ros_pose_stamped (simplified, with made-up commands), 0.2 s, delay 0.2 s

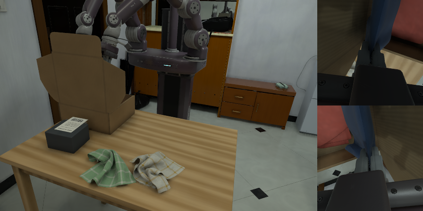R 512 -201 253, 35 10 -93, 92 12 36, 8. L 499 -76 256, 37 -1 -93, -92 -11 -37, 8. Base. Camera 1196 547 510, -82 -41 -41, -46 89 4
right_pose: {position: {x: 0.5116, y: -0.2010, z: 0.2526}, orientation: {x: 0.646, y: 0.740, z: 0.156, w: 0.103}}
right_gripper: {position: 0.0077}
left_pose: {position: {x: 0.4991, y: -0.0759, z: 0.2555}, orientation: {x: -0.730, y: 0.657, z: -0.145, w: 0.122}}
left_gripper: {position: 0.0077}
base: {forward: 0.0000, left: 0.0000, turn_left: 0.000}

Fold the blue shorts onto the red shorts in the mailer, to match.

right_pose: {position: {x: 0.5291, y: -0.2067, z: 0.2204}, orientation: {x: 0.640, y: 0.734, z: 0.186, w: 0.129}}
right_gripper: {position: 0.0070}
left_pose: {position: {x: 0.5162, y: -0.0802, z: 0.2227}, orientation: {x: -0.720, y: 0.655, z: -0.172, w: 0.152}}
left_gripper: {position: 0.0072}
base: {forward: -0.0001, left: -0.0002, turn_left: 0.000}
